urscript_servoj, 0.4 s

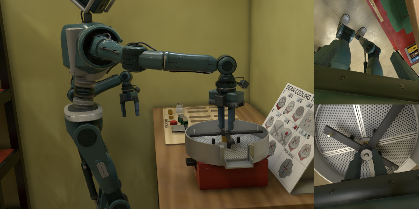R joints 69 79 -74 60 -91 84 -50, 396 -652 180, 0 0 -100, 51 -86 0, 24. L joints -22 14 -12 135 22 -105 50, 227 156 37, 0 -24 -97, 44 -87 22, 110. Torso joints 486. Base. Camera -131 -1695 549, 26 94 -24, 96 -28 -5
servoj([1.2009, 1.3865, -1.2874, 1.0464, -1.5909, 1.4653, -0.8807]) # right
rq_move(199) # right
servoj([-0.3865, 0.2465, -0.2137, 2.3598, 0.3848, -1.8305, 0.8705]) # left
rq_move(0) # left
set_torso([0.486])
set_base([0.000, 0.000, 0.0000])

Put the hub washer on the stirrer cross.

servoj([1.1787, 1.3797, -1.2940, 1.0374, -1.5817, 1.4386, -0.8841]) # right
rq_move(222) # right
